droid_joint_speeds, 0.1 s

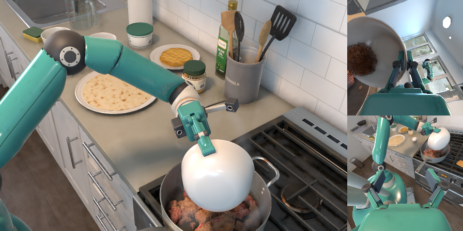R joints -8 -17 115 48 76 101, 294 -64 389, 5 92 -39, 98 -12 -16, 96. L joints 32 30 88 74 93 126, 540 273 266, 37 -92 11, -32 -1 95, 5. Torso joints 560. Camera 558 -259 773, -13 77 -62, 99 17 1

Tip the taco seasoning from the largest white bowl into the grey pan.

[0.00, 0.01, 0.00, 0.00, -0.01, 0.00, 0.00, 0.16, 0.28, -0.10, 0.33, 0.40, 0.03, 1.00, 0.000]
